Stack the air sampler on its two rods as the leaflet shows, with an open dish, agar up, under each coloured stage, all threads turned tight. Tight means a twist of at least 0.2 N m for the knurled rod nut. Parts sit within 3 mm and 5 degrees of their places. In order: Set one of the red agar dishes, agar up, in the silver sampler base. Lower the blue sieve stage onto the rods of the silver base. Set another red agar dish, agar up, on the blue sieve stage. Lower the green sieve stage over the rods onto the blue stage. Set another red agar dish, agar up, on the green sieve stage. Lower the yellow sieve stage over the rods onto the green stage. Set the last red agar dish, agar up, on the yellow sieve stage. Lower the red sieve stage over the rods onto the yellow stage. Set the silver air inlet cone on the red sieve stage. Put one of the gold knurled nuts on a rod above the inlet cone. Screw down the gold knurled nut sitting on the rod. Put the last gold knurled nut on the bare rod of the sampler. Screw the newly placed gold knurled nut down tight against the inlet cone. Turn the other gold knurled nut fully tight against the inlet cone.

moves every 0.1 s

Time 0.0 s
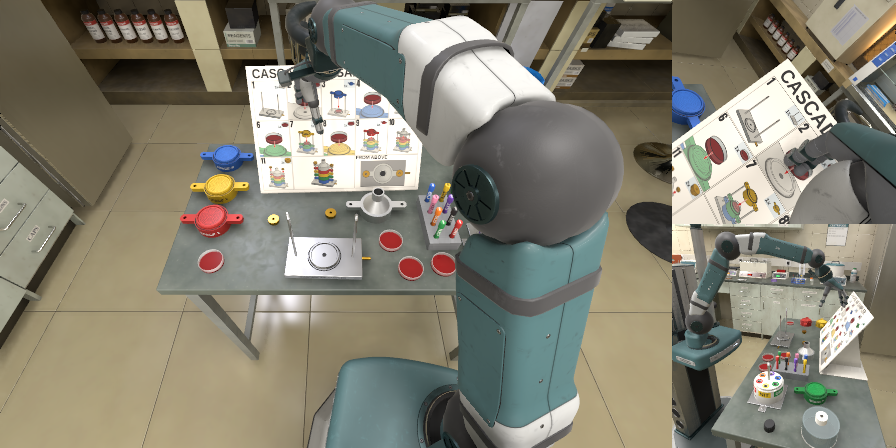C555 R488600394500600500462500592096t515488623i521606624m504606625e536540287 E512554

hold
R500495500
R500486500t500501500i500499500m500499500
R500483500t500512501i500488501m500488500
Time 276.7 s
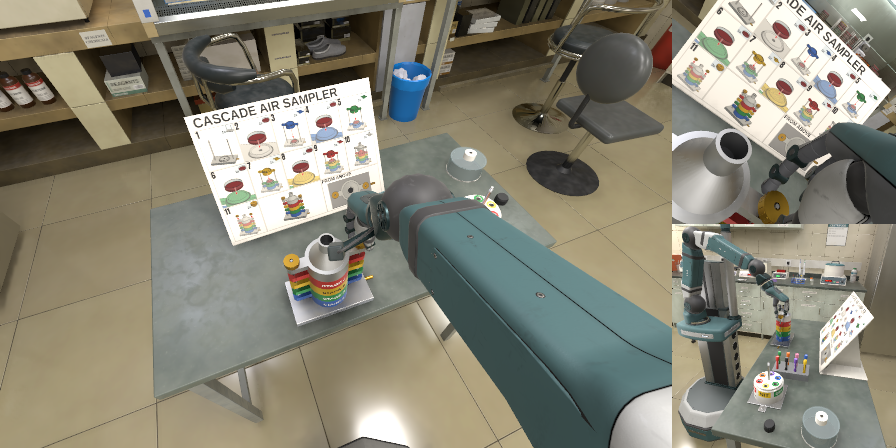C552 R513614327500600500478500598003t503534625i528559625m507544570e541534218 E570552

hold
hold
Ri495488495
Rt507512497i496489496
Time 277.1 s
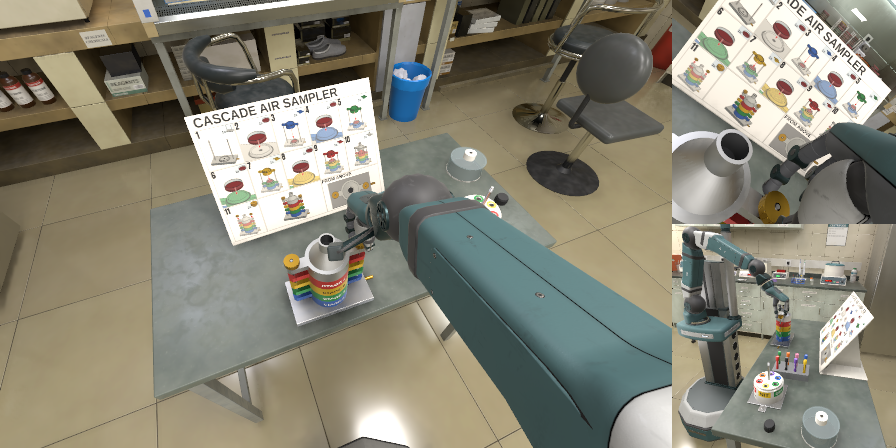C552 R513614327500600500478500598004t504533625i527560625m507544570e541534218 E570552

Rt501504499i500497499
Rt496498500i503503500
Rt498496500i502505500
Rt503494500i498506500
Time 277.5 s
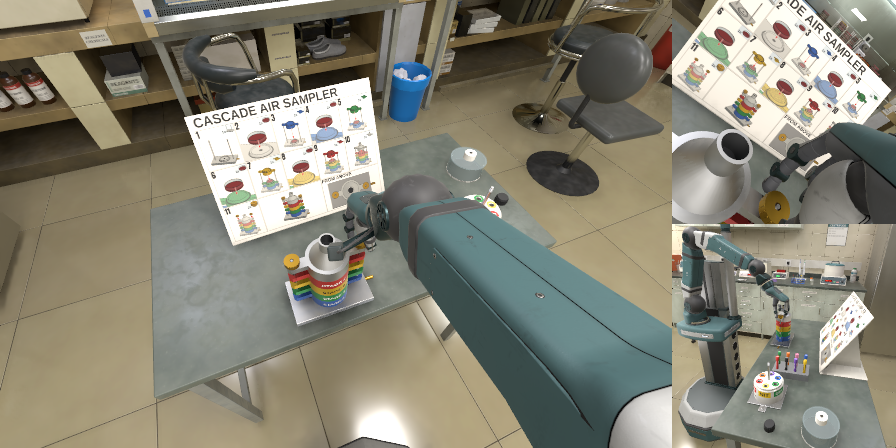C552 R513614327500600500478500598007t501531624i529563625m507544570e541534218 E570552

Rt509494500i492506500
Rt512495500i488505500
Rt499500500i501500500
Rt501500500i499500500m500500502
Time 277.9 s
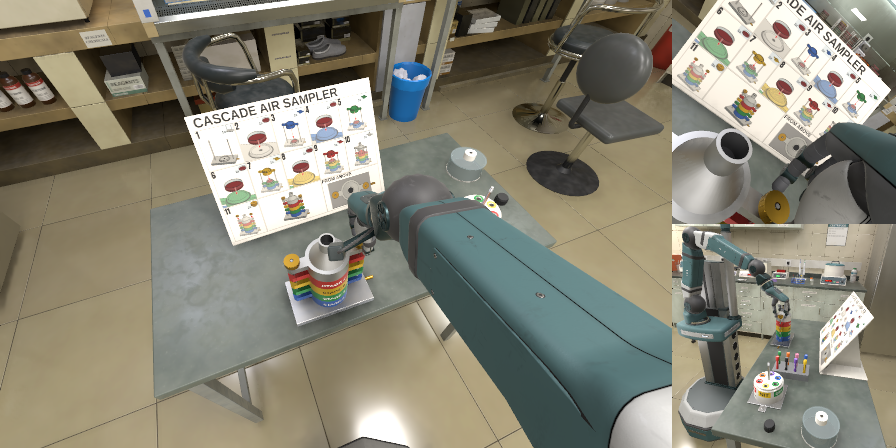C552 R513614327500600500479500598016t510525624i520569625m507544570e541534218 E570552

Rt505499500i495501500m499499505
hold
Rt505498500
R501501498
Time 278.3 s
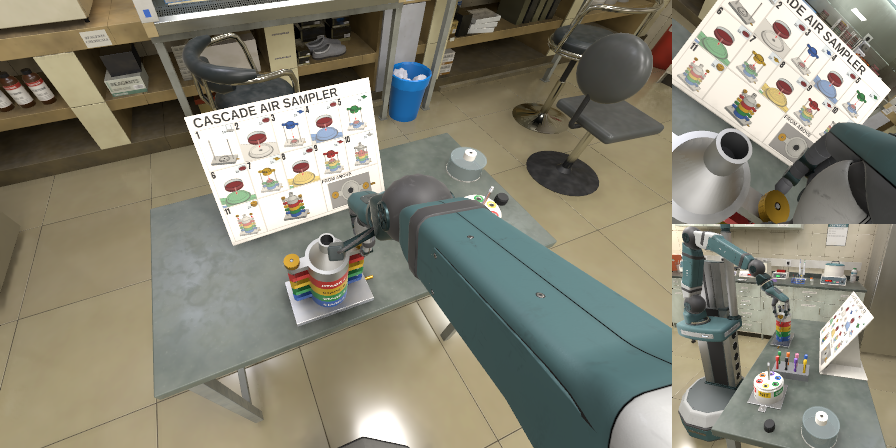C552 R513614327500600500479500598017t515525625i516570625m506543574e541534218 E570552

R501501498500501500500
hold
hold
R500500500500500500500t500506500i500496500
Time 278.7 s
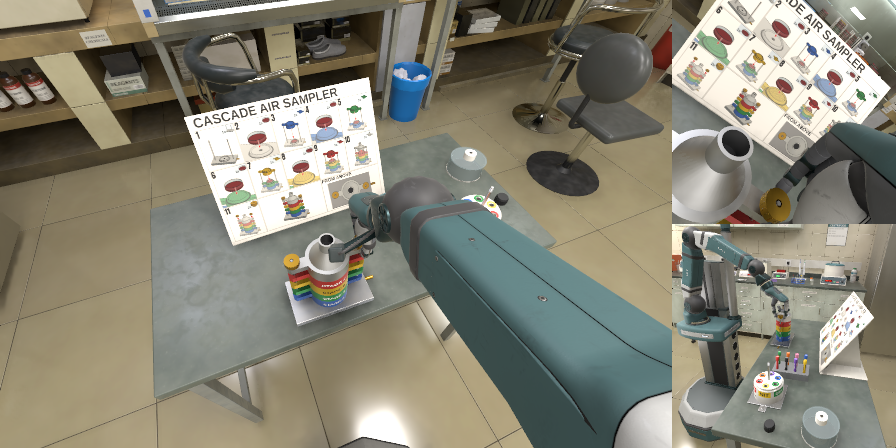C552 R513614327500600500479500598017t515524625i515570625m506543574e541534217 E570552

hold
Rt500506500i500495500
Rt500505500i500501500
Rt500502499i500497499
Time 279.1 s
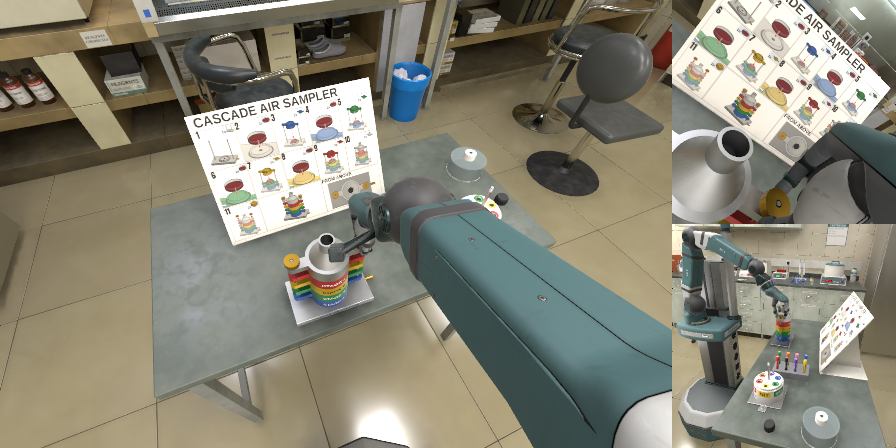C552 R513614327500600500479500598011t515530625i515569626m506543574e541534217 E570552

Rt501507498i501491498m500500498
Rt501513496i502484496m500500497
Rt501515495i502483495m500500497
Rm500500497
Rm500500497
Rm500500497
Rt502515496m500500497
hold
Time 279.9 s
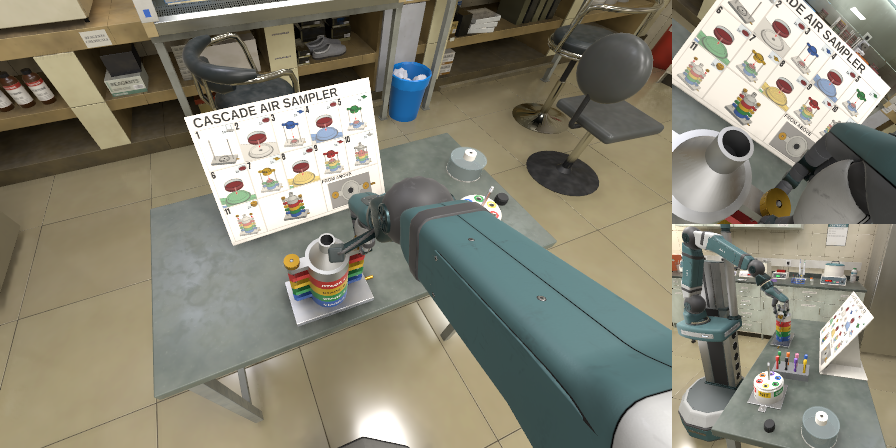C552 R513614327500600500479500598009t515531624i515566625m506544567e541534217 E570552

Rm500500497
hold
Rm500500497
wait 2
Rm500501499
hold
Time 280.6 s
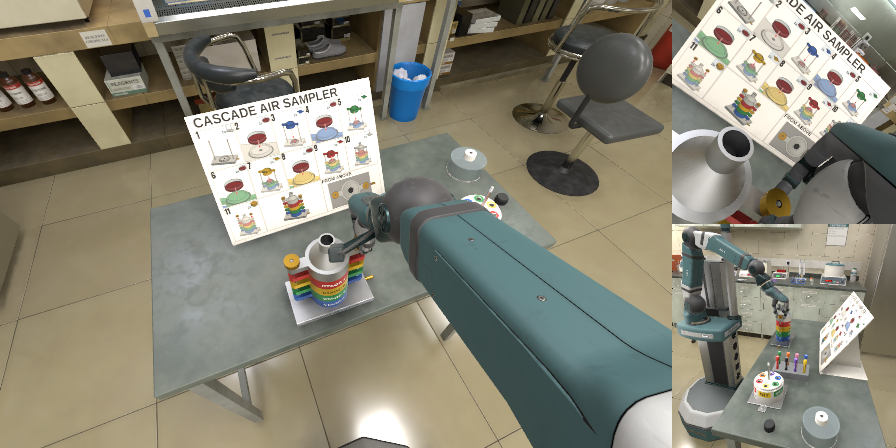C552 R513614327500600500479500598010t515531624i515566625m506545563e541534217 E570552

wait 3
Rt501511497i502489497m500500501
Rt500498500i500502500m500500502
Rt499495500i501505500m500500503
Rt494497500i505503500m500500503
Rt488501500i511499500
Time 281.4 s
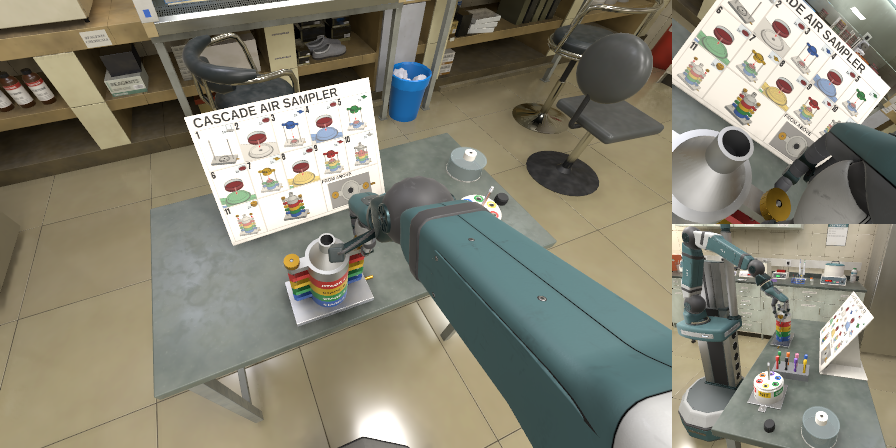C552 R513614327500600500479500598015t511527624i519570625m506544567e541534217 E570552

Rt485506500i514494500m500500502
Rt489508500i511492500
Rt497510500i503491499m500500502
Rt507513499i495487497
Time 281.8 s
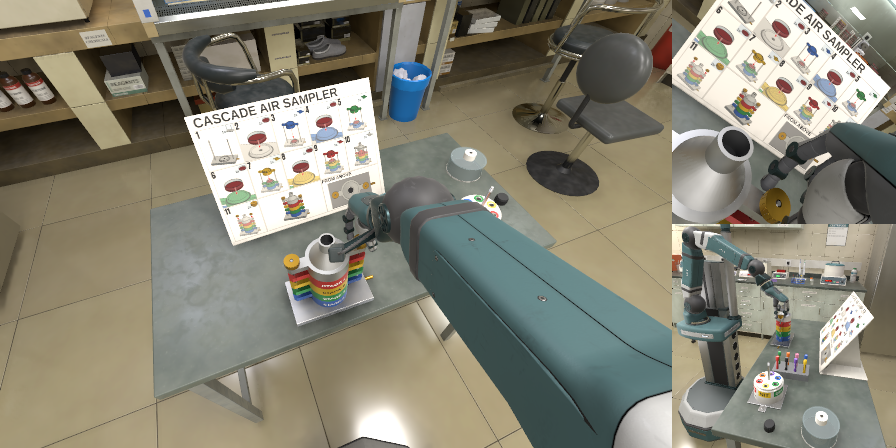C552 R513614327500600500479500598002t499536625i530562625m506544569e541534217 E570552

Rt513516497i492484495
Rt514510499i493488496
Rt514509499
Rt514509498i494488495m500500501
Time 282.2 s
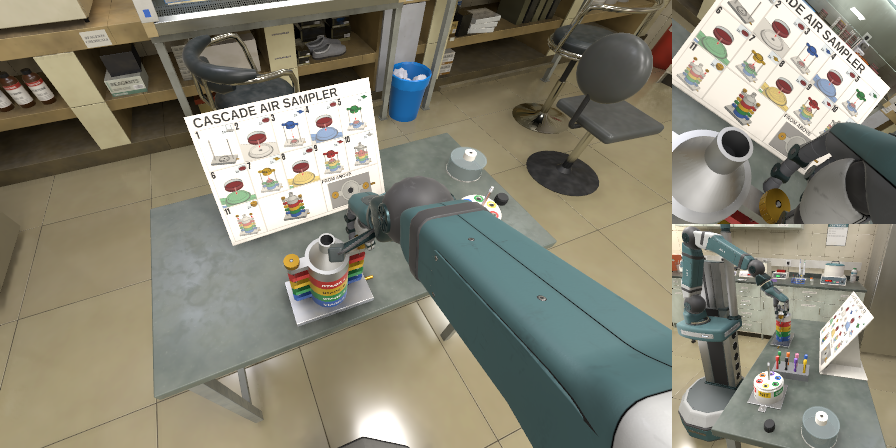C552 R513614327500600500479500598001t502537624i527562625m506544569e541534217 E570552

Rt515510497i494488495
Rt515512496i493487495
Rt516513495
Ri494485495
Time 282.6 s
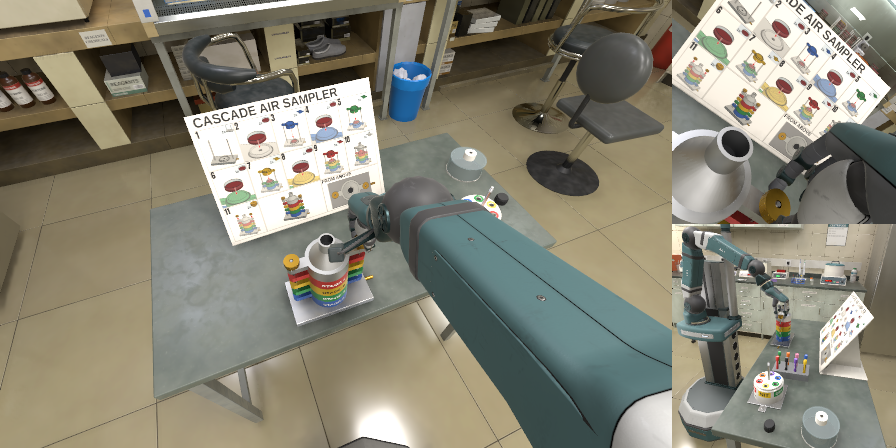C552 R513614327500600500479500598006t505533624i521565626m506544570e541534217 E570552

Rt515515495
hold
Rt508498500i498501500
Rt507496500i498504500
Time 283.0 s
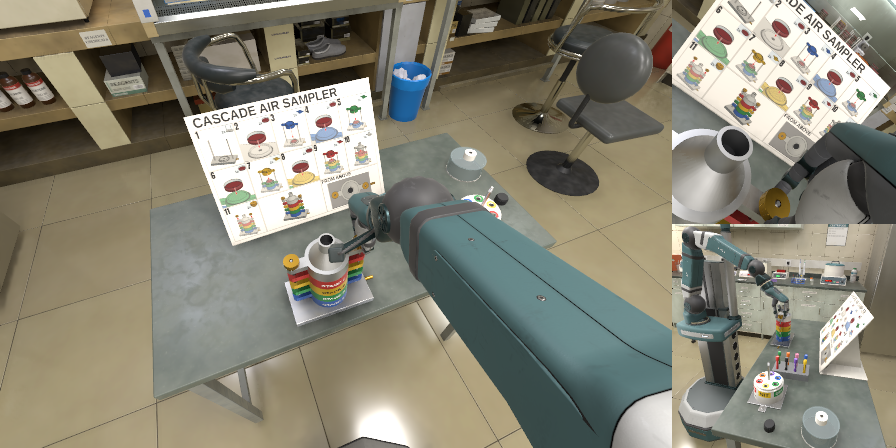C552 R513614327500600500479500598011t511530624i515567626m506544570e541534217 E570552

R499499499t506495500i498505500
Rt499497499i502503499
R501500500t491500500i509500500
Rt485504500i514496500
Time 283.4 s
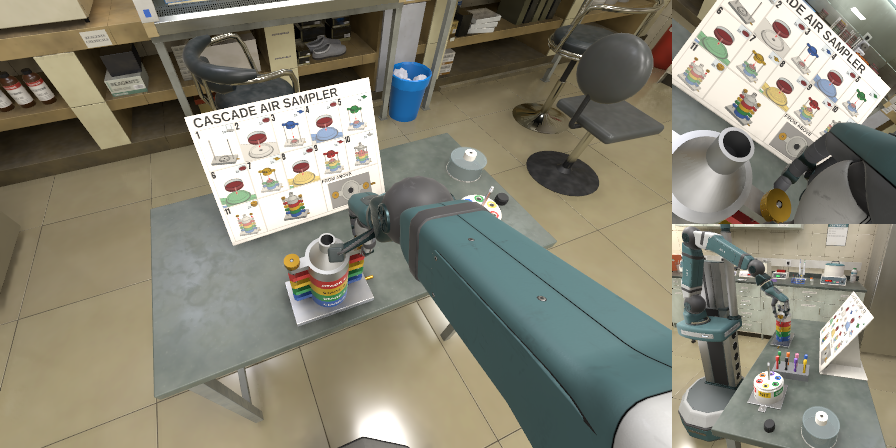C552 R513614327500600500479500598015t510527624i520570626m506545570e541534217 E570552

Rt485508500i514493500
Rt492509500i507492499
Rt503512499i499489498
Rt511515498i493485496
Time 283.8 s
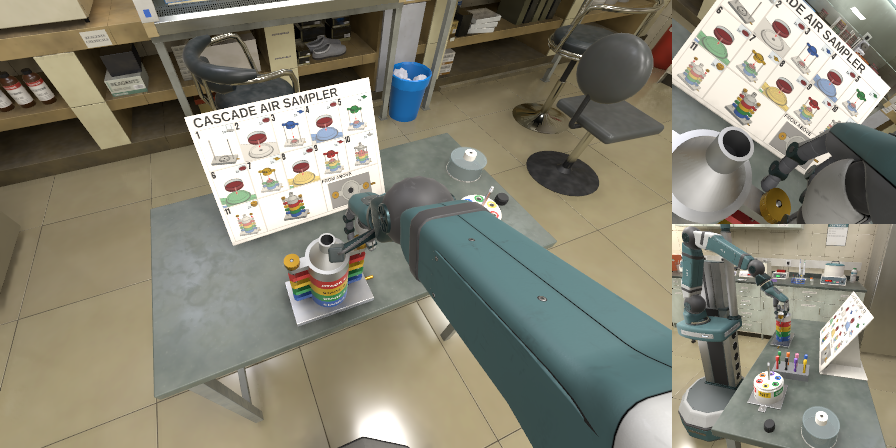C552 R513614327500600500479500598002t500536624i530562625m506545570e541534217 E570552

Rt513515497i493484495
Rt514509499i494488496
Ri493488496
Rt515510498i493488495
Rt515511496i493488494
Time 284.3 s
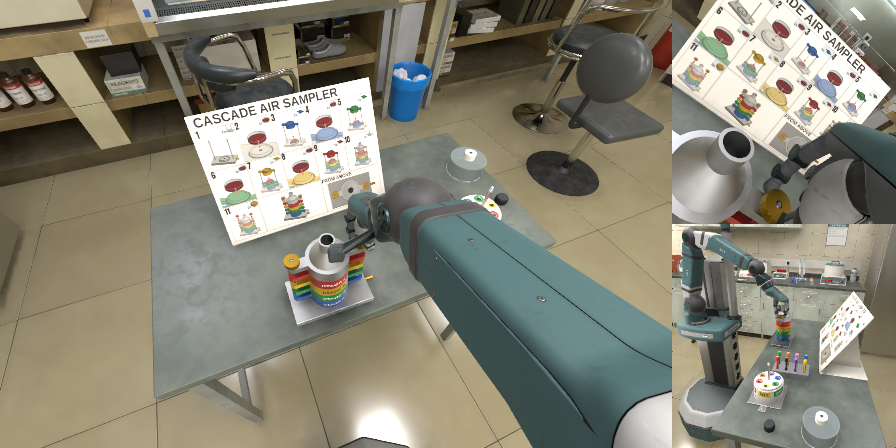C552 R513614327500600500479500598003t503536625i526562626m506545570e541534217 E570552

Rt516513495i494487494
Ri494486495
Rt515515495i495485495
Ri496484495
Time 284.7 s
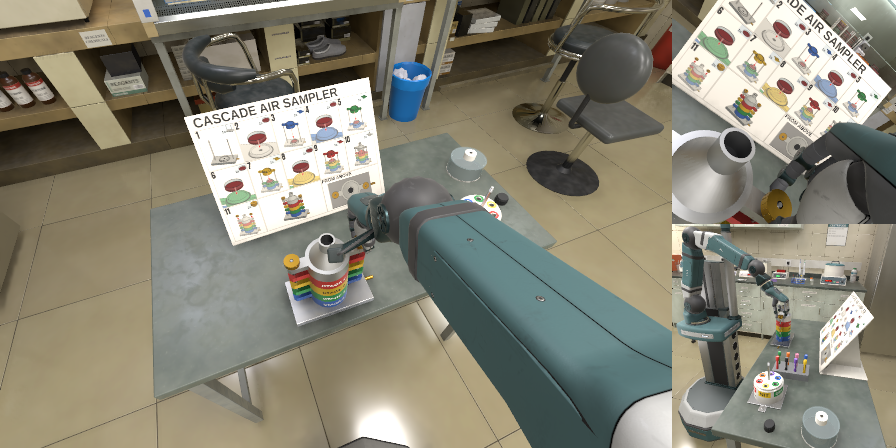C552 R513614327500600500479500598007t507532624i519565625m506545570e541534217 E570552

Rt513517494
Rt508497500i497503500
Rt507495500i498505500
Rt503496500i499505500
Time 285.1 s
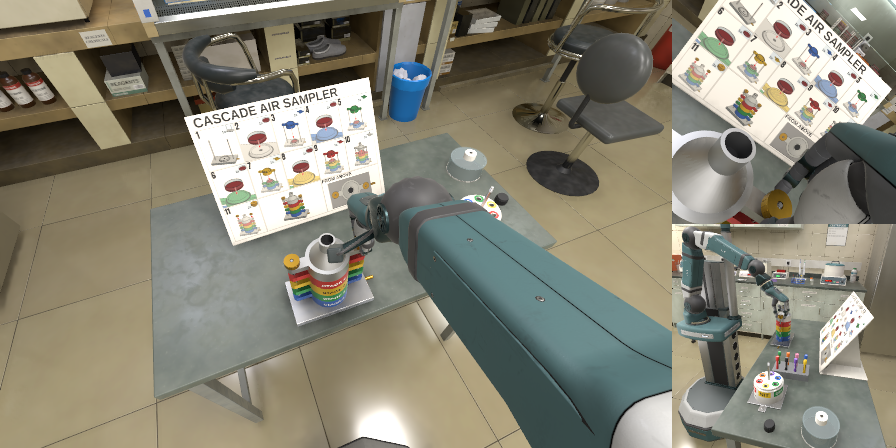C552 R513614327500600500479500598013t515529624i515569626m506545570e541534217 E570552

Rt494498500i506501500
Rt486502500i512497500
Rt484507500i515493500
Rt489509500i510492500
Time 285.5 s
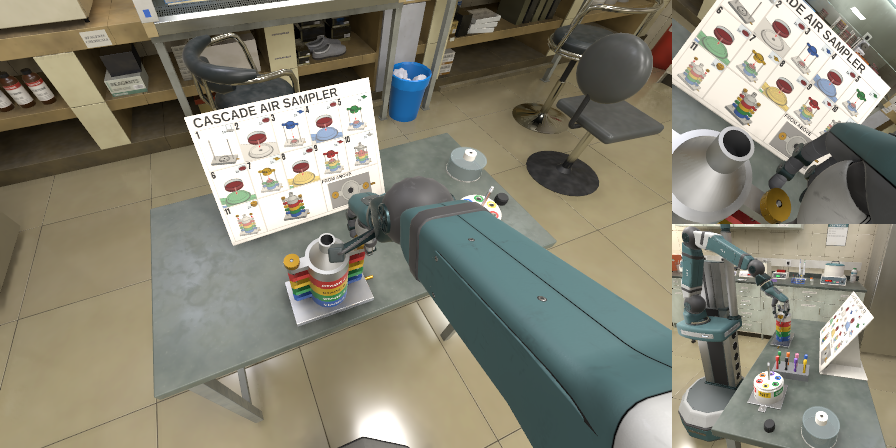C552 R513614327500600500479500598012t503529625i526568626m506545570e541534217 E570552

Rt499511499i502490498
Rt509514498i495486496
Rt513516497i492484495
Rt514509499i494488496
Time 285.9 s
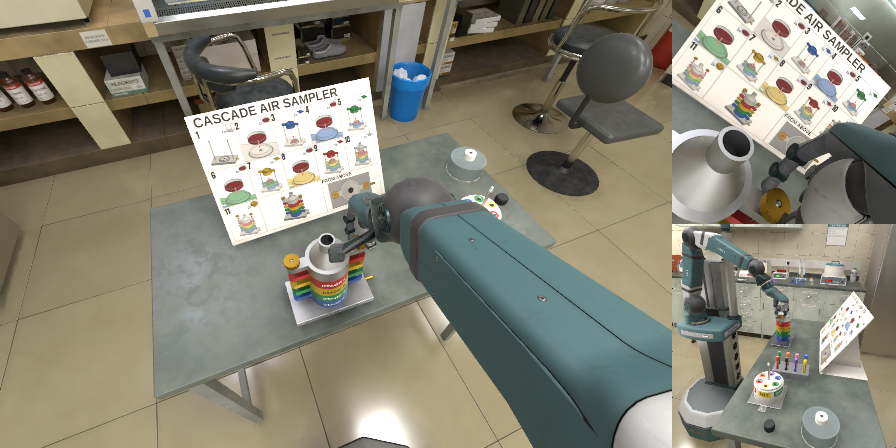C552 R513614327500600500479500598000t502538624i528561625m506545570e541534217 E570552

Ri494488496
Rt513509498
Rt514510497i494488495
Rt514511497i493488495
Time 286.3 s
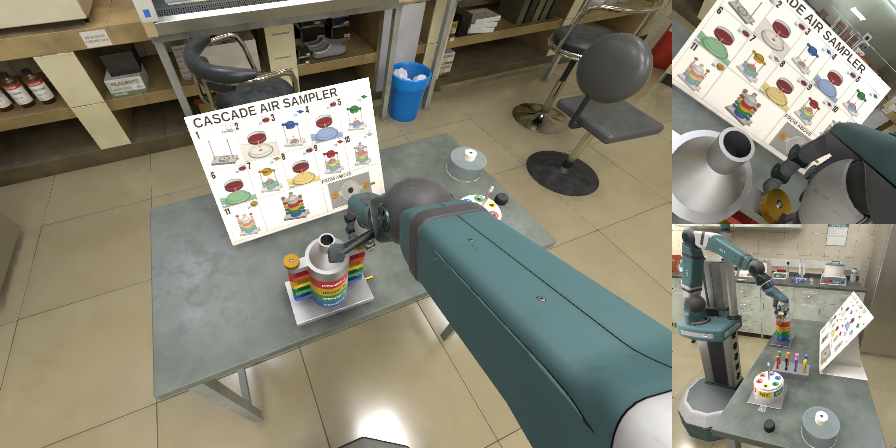C552 R513614327500600500479500598002t503536624i526562625m506545570e541534217 E570552

Rt515512497
Rt515512496
Rt516513496i496487495
Ri496486495
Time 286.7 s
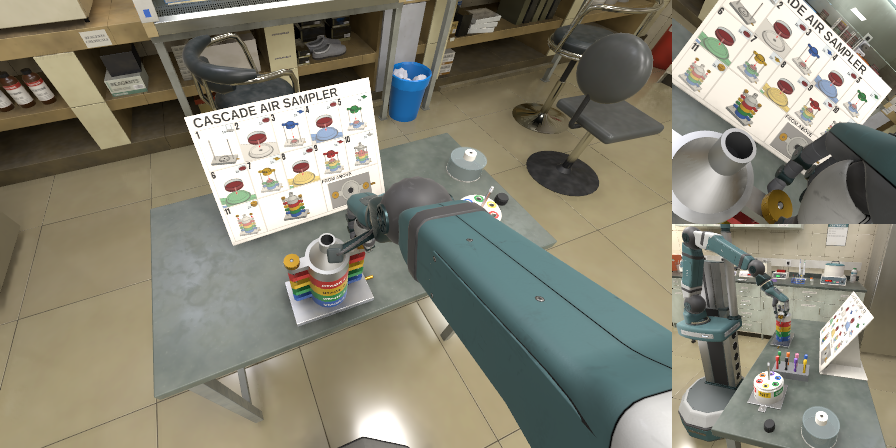C552 R513614327500600500479500598006t504534623i522564626m506545570e541534217 E570552

Rt506497501i497503500
Rt505494501i499505500
Rt504494500i500505499
Rt498498500i503502499
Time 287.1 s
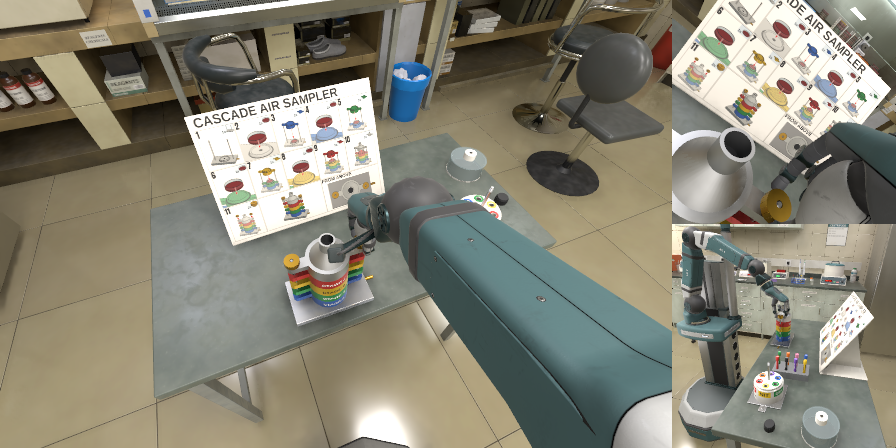C552 R513614327500600500479500598014t509528624i521569625m506545570e541534217 E570552

Rt493502500i507498500
Rt490505500i509495500
Rt491507500i508494500
Rt498508500i503493499
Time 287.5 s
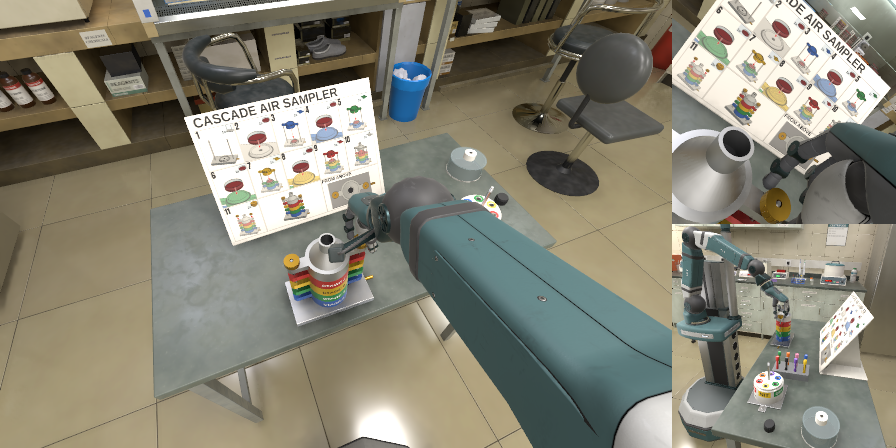C552 R513614327500600500479500598007t498532625i531564625m506545570e541534217 E570552

Rt507512499i497489498
Rt513516498i493485496
Rt515510499i493487497
Ri493488496
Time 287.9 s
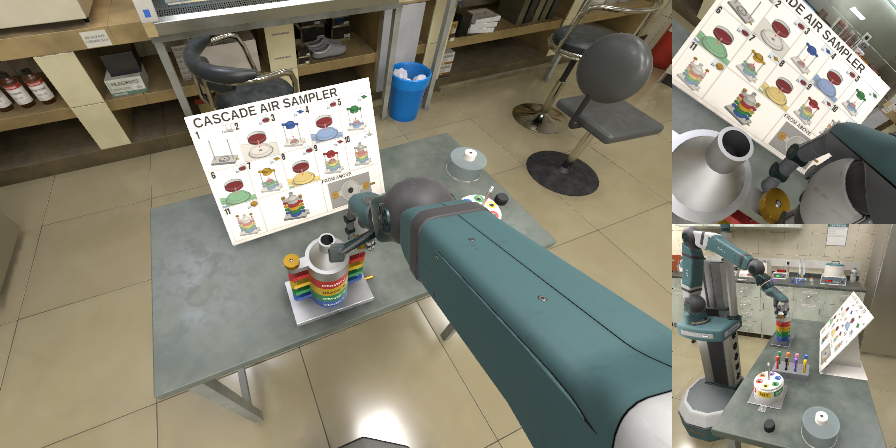C552 R513614327500600500479500598001t503536625i529561626m506545570e541534217 E570552

hold
hold
Rt512511497i495488495
hold
Ri495488495
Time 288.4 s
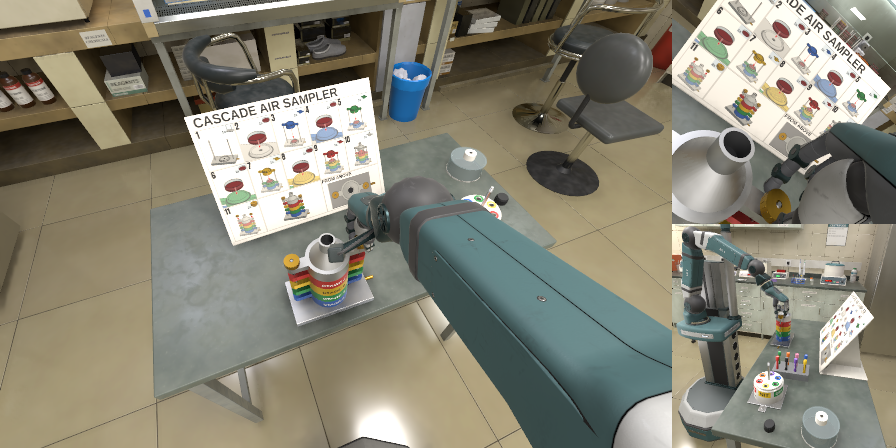C552 R513614327500600500479500598003t504535625i527562625m506545570e541534217 E570552

Ri495488495
Rt512513496
Rt501499500i499501500
Rt500497500i501503500
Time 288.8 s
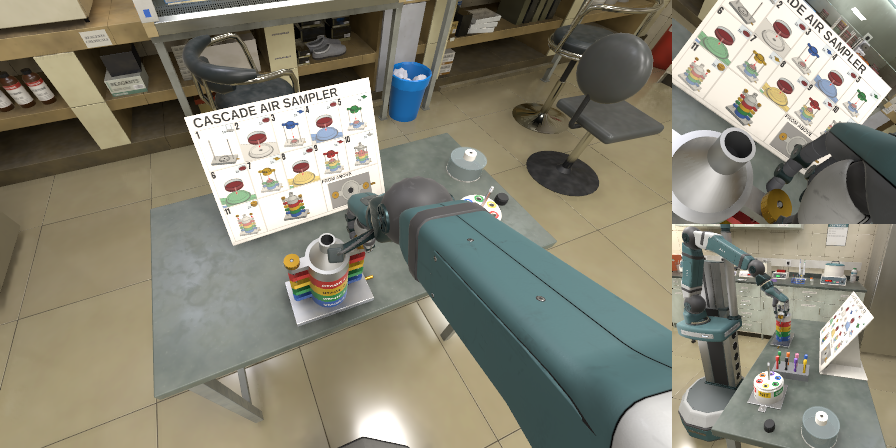C552 R513614327500600500479500598006t504533624i524564625m506545570e541534217 E570552

Rt498496500i502504500
Ri503502500
Rt496500500i503500500
Rt495503500i504497500
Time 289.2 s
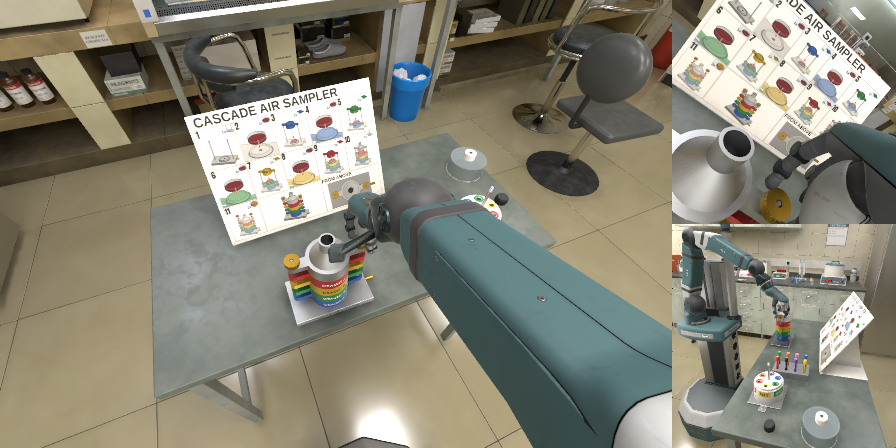C552 R513614327500600500479500598010t501530624i528567625m506545570e541534217 E570552

Rt495504500i504496500
Rt498505500i502495500
Rt505509499i498492498
Rt511514498i493487496
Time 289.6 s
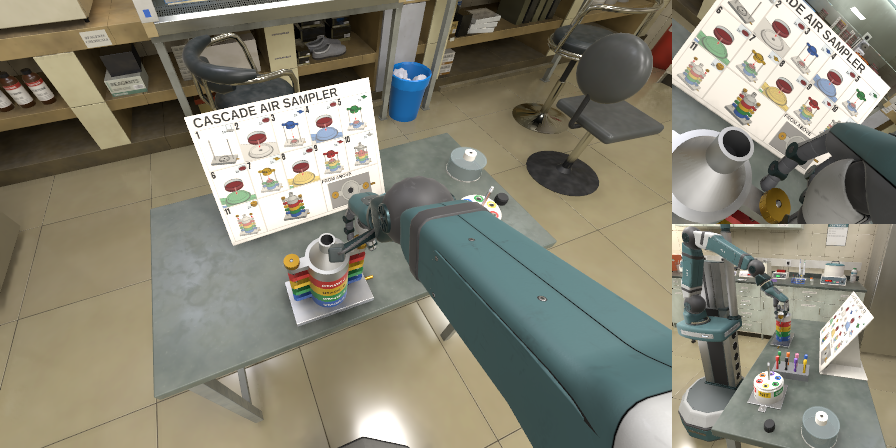C552 R513614327500600500479500598000t500537624i530561625m506545570e541534217 E570552

Rt513515498i492484495
Rt514509499i493488496
hold
Ri495488496
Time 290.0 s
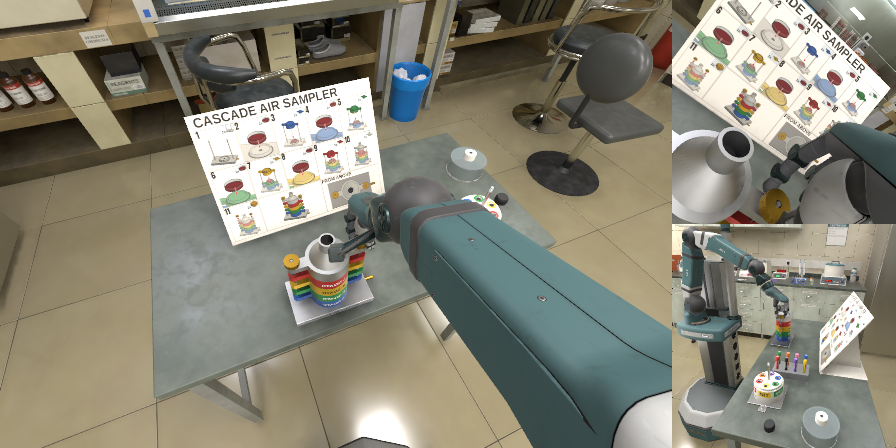C552 R513614327500600500479500598001t502537624i527562625m506545570e541534217 E570552

Rt513509499i496488496
hold
hold
Ri495488496
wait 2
Rt507512498i497488496
Rt500504499i501496498
Rt495498499i504502499
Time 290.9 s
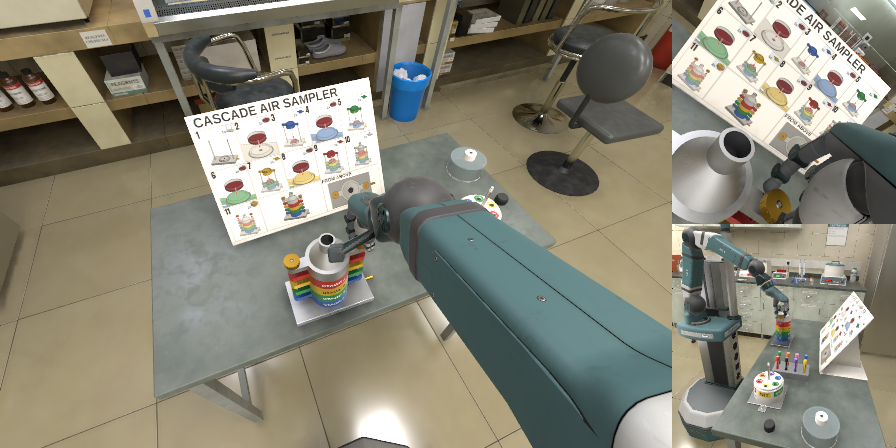C552 R513614327500600500479500598003t502535625i527562626m506545570e541534217 E570552

Rt497496500i502504500
Rt502494500i497506500
Rt509493500i491507500
Rt513494500i487505500
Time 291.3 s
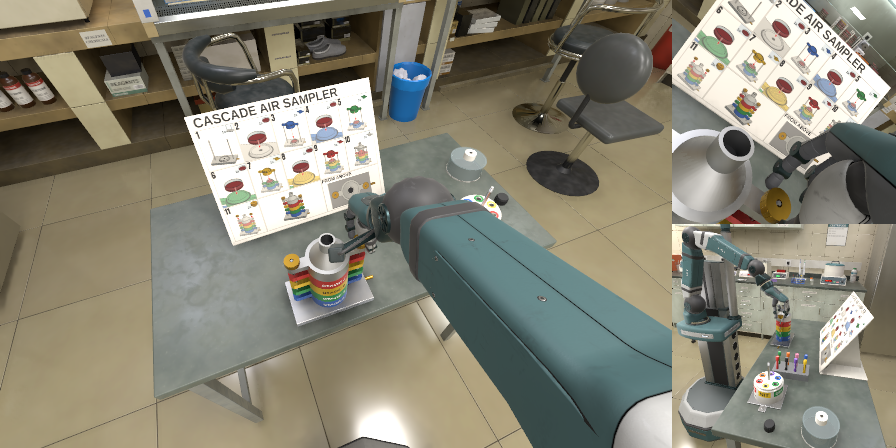C552 R513614327500600500479500598011t503530624i526568625m506545570e541534217 E570552

Rt499500500i501500500
Rt501499500i499499500m500500502
Rt506497500i497499500m500499504
Rm500499504
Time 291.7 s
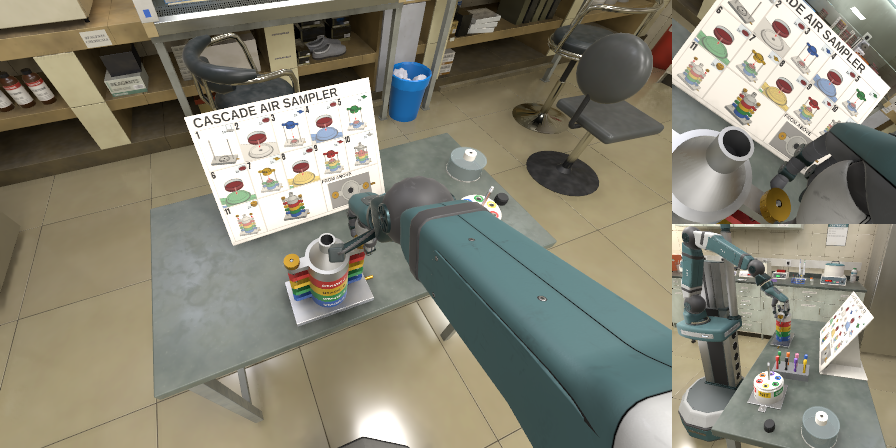C552 R513614327500600500479500598014t509527625i520569625m506544572e541534217 E570552

Rt506508500i495499500
Rt502506500i497497500
Rt500506500i498496500
Rt500502499i499500500
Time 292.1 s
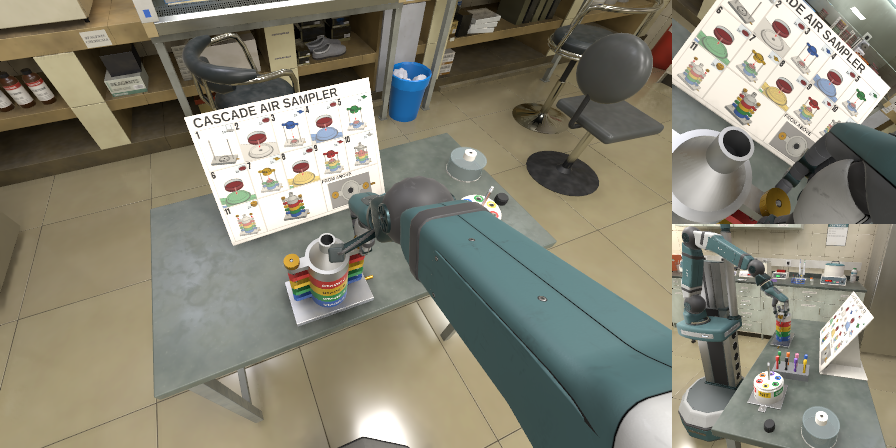C552 R513614327500600500479500598010t515531625i515568626m506543574e541534217 E570552

Rt501507498i501495499m500500499
Rt502513496i502489497m500500497
Rt502518495i502484496
Rm500500497
Rm500500497
Rm500500497
Rm500500497
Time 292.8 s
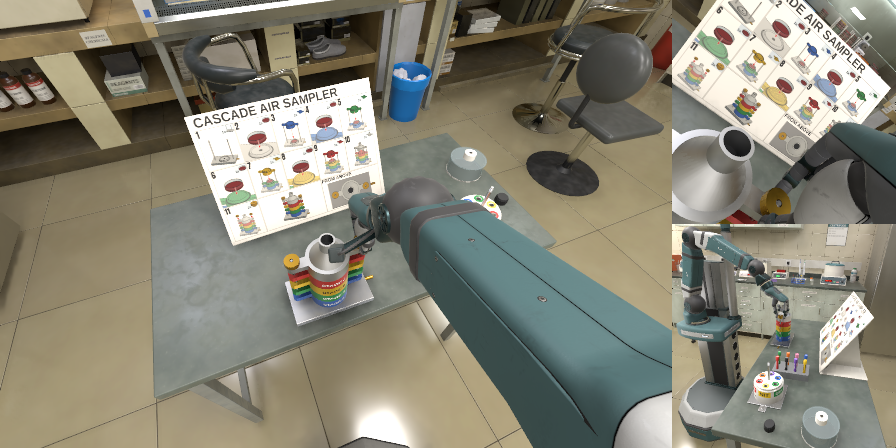C552 R513614327500600500479500598009t515532625i515567625m506544568e541534217 E570552

hold
Rm500500497
hold
Rm500500497
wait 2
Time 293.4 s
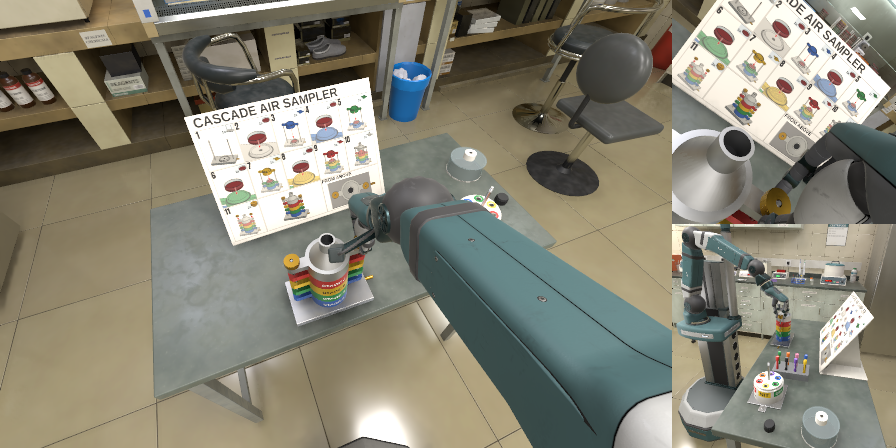C552 R513614327500600500479500598009t515532625i515567625m506544564e541534217 E570552

Rm500501498
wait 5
Rt501511497i501489497m500500501
Rt500498500i500502500m500500502
Rt499495500i501505500m500500503
Rt494497500i506503500
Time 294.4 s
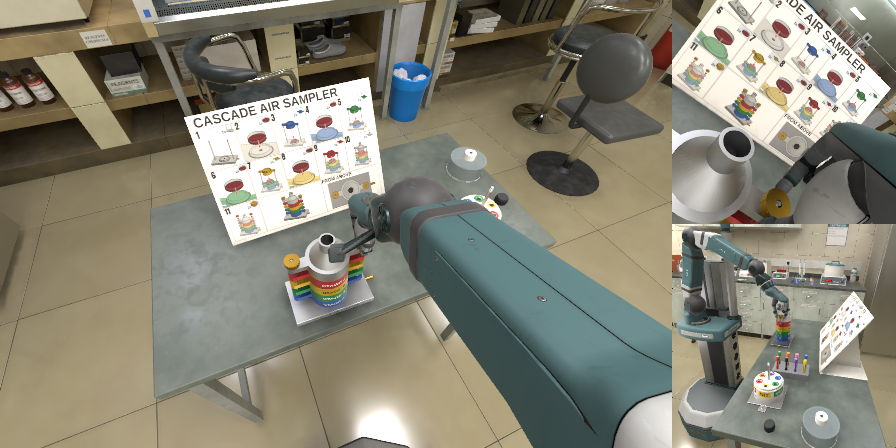C552 R513614327500600500479500598014t514528625i516570625m506544565e541534217 E570552

Rt488501500i511499500m500500502
Rt485506500i514494500m500500502
Rt489508500i511493500
Rt498510499i503491499m500500502
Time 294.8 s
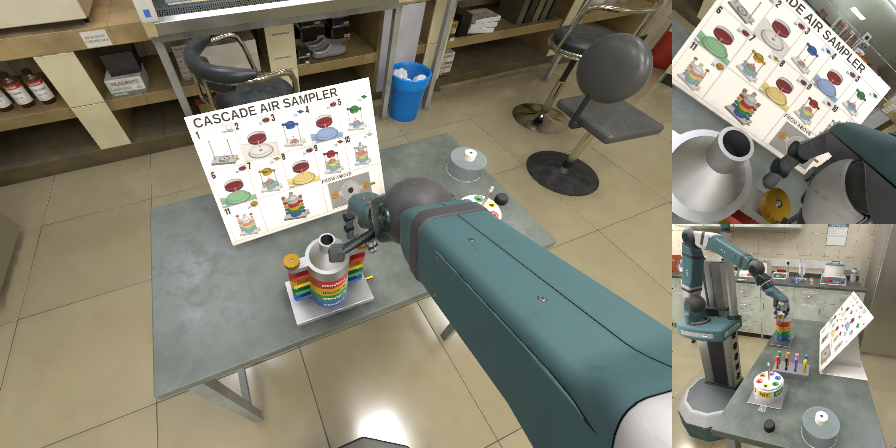C552 R513614327500600500479500598006t498533625i531565626m506544567e541534217 E570552

Rt508514499i496487497
Rt513516498i492484495
Rt514510499i493488496
Rt514510499
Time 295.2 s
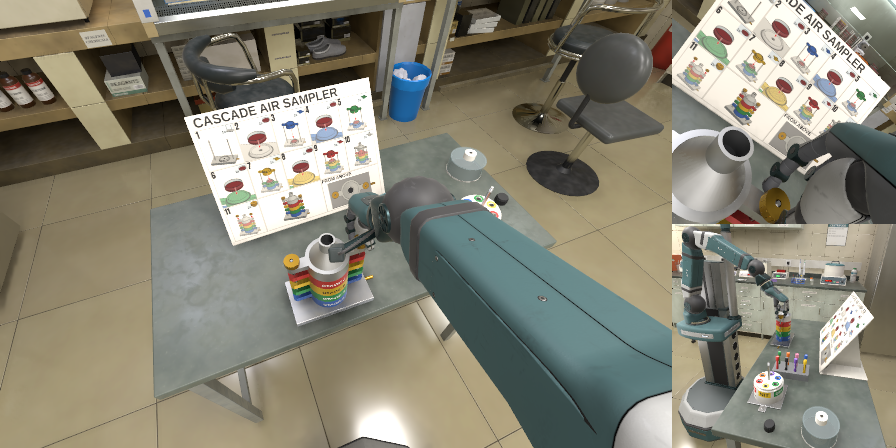C552 R513614327500600500479500598001t502537625i528562625m506544568e541534217 E570552

Rt514510498i494488496m500500501
Rt514512497i494488496
Rt514513496i493488495
Rt514514495i493487495
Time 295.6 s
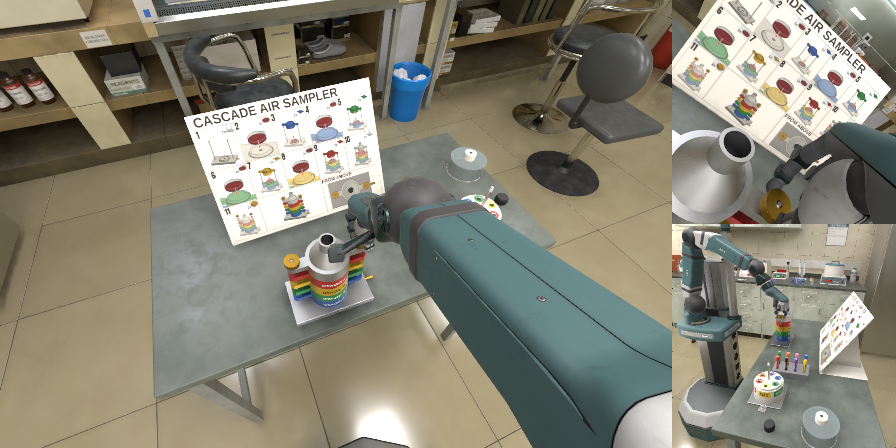C552 R513614327500600500479500598005t504535625i523564626m506544569e541534217 E570552

Rt515515495i494486495
Rt515516494i495485495
Rt515517494
Rt510499500i497502500
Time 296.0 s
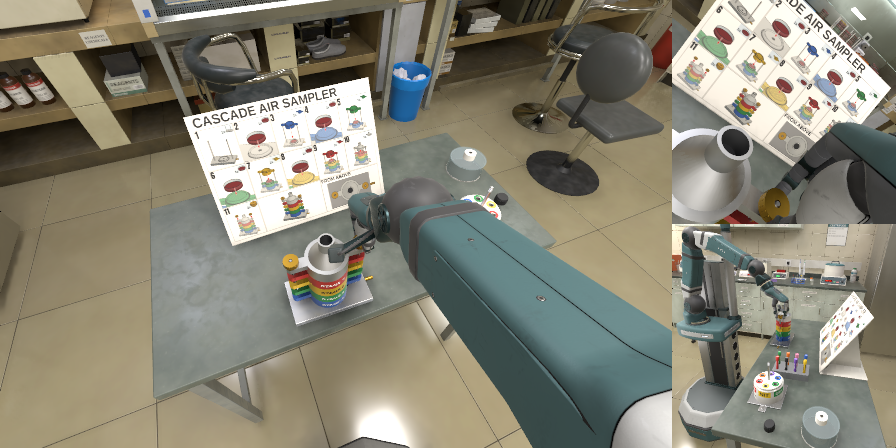C552 R513614327500600500479500598008t508532624i515565625m506544569e540534217 E570552

Rt508496500i499505500
Rt507495500i499506500
Rt500498500i502504500
Rt491500500i509501500
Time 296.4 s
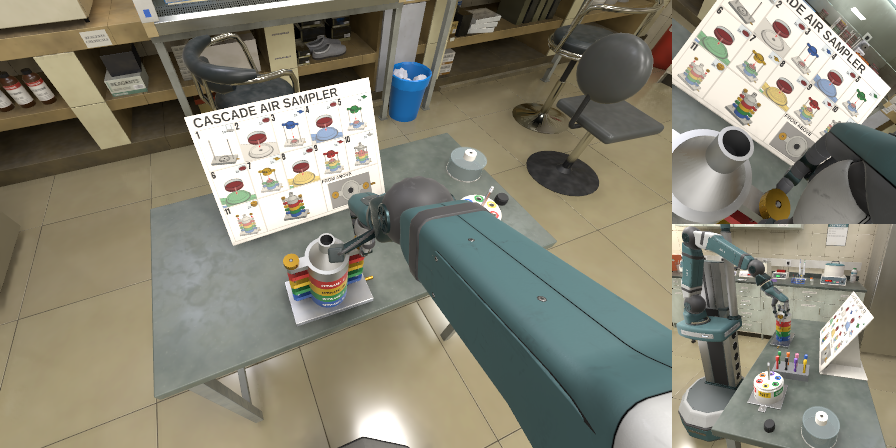C552 R513614327500600500479500598016t514527625i516571626m506544569e541534217 E570552

Rt485505500i514496500
Rt485508500i514493500
Rt493509500i508491500
Rt503512499i499488498
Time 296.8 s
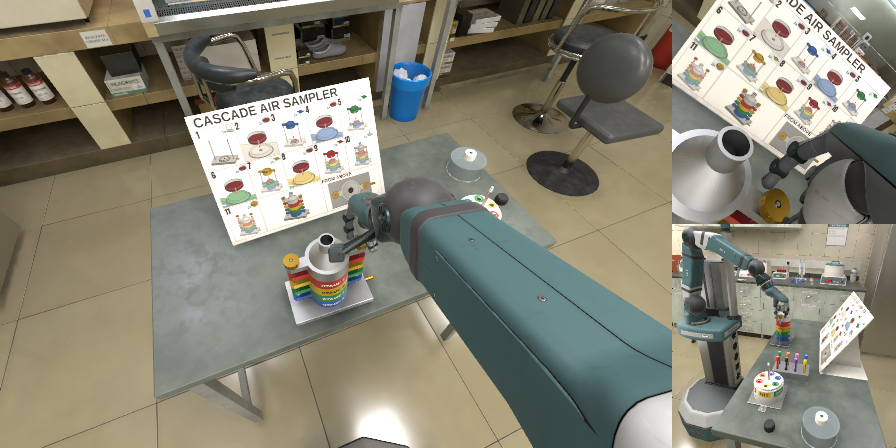C552 R513614327500600500479500598004t499535625i531563626m506544569e541534217 E570552

Rt512516499i493485496
Rt513516498i492485495
Rt514510499i494488496
Rt514510499i494488496
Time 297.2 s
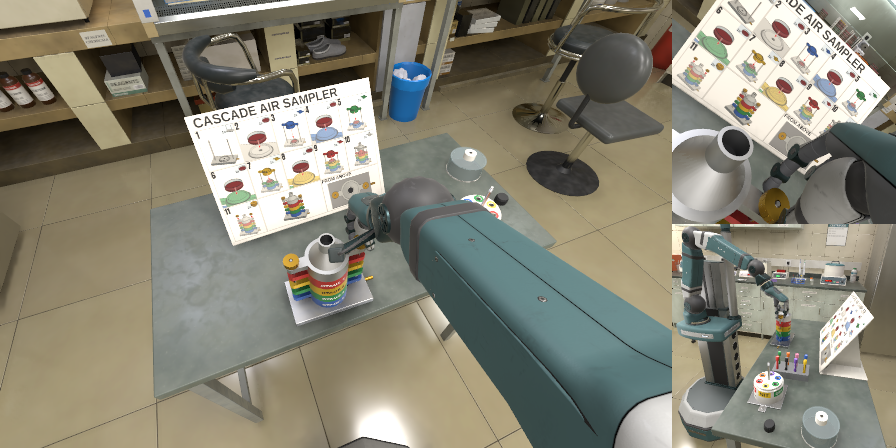C552 R513614327500600500479500598001t502537625i527562626m506544569e541534217 E570552

Rt515511497i494488495
Rt515512496i493488495
Rt516513496i494487495
Rt516514495i494487495
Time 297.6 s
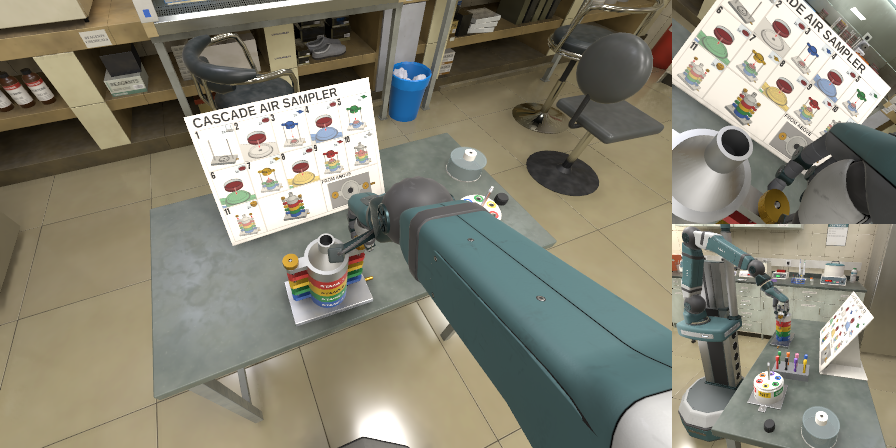C552 R513614327500600500479500598004t503535624i522564625m506544569e541534217 E570552

Rt517515495i495486495
hold
Rt515515495
Rt511495501i499506500
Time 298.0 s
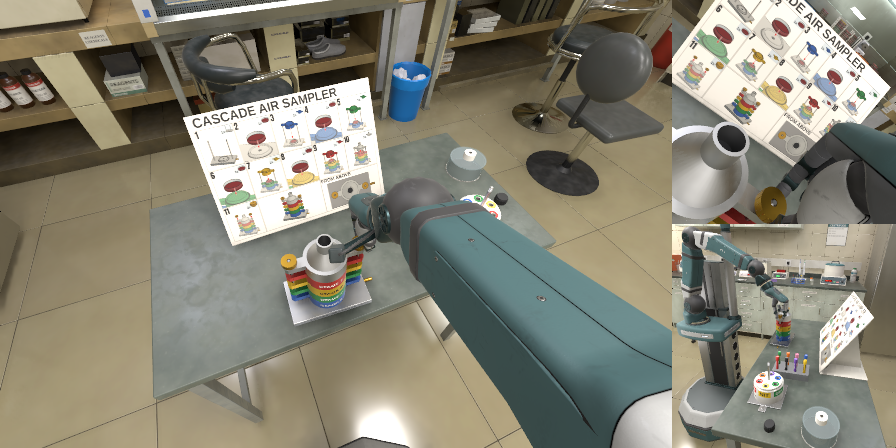C552 R513614327500600500479500598004t507535624i515563625m506544569e540534217 E570552

Rt510492501i499509501
Rt506492501i500508501
R499499500t497498500i506504500
R501500500t488503500i512498500
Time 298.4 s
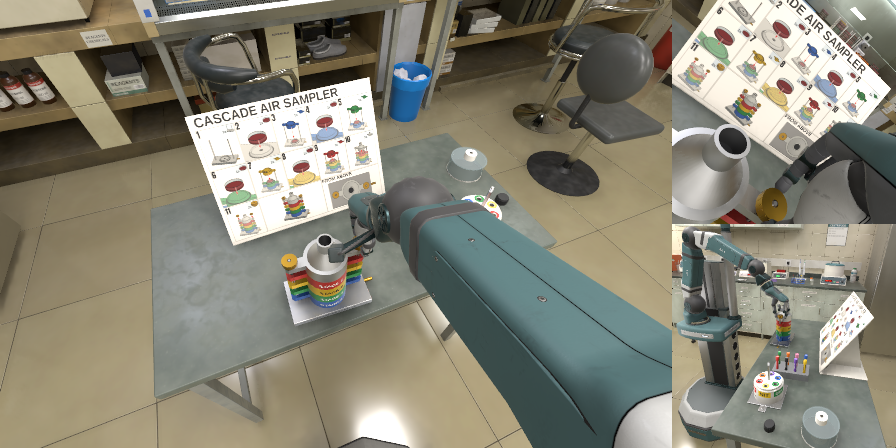C552 R513614327500600500479500598016t511527625i519571625m506544569e541534217 E570552

Rt485508500i515493500
Rt489509500i510492500
Rt499511499i502490499
Rt509515499i495486497
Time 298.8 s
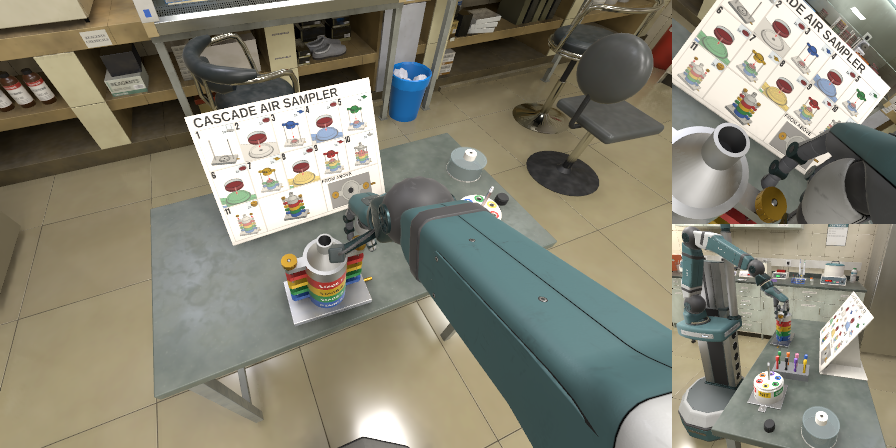C552 R513614327500600500479500598001t500537625i530563625m506544569e541534217 E570552

Rt513516498i492484495
Rt513509499i493488496
Rt513508499
Rt513508498
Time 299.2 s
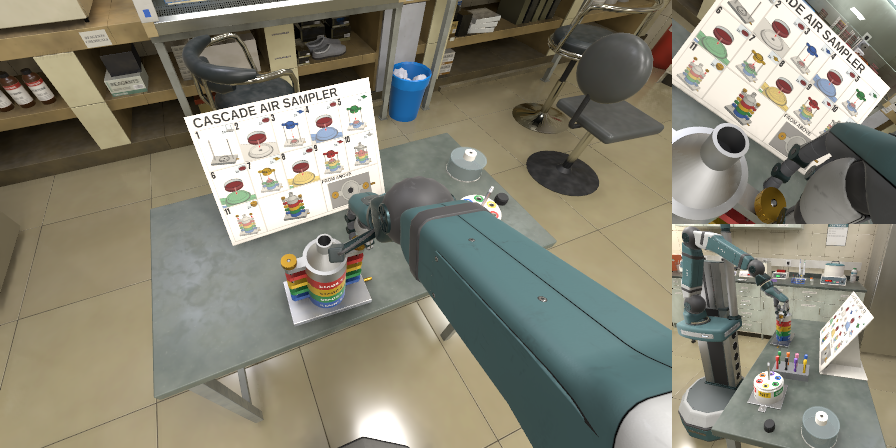C552 R513614327500600500479500598000t503539625i527563626m506545569e541534217 E570552

Rt513509497i494488495
Rt514510497
Rt515510497i494487495
R500499499t514511496i495487495
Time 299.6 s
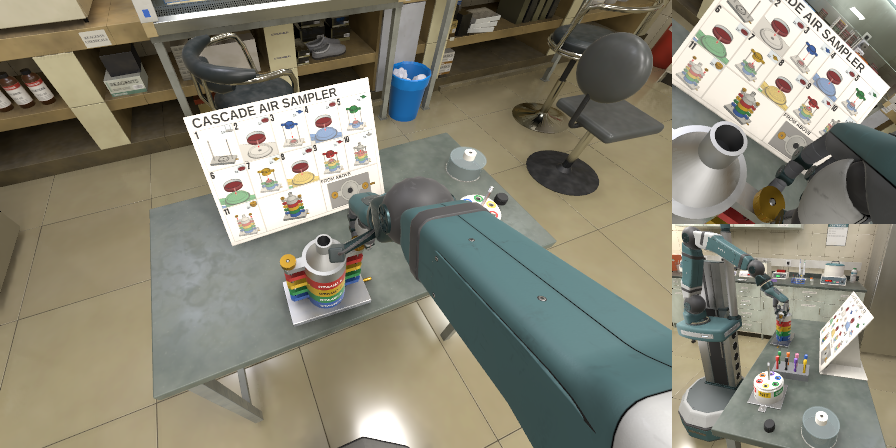C552 R513614327500600500479500598000t505539624i521564625m506545569e540534217 E570552

Rt514511496
Ri498487496
Rt507493502i499505501
Rt506490502i499508501
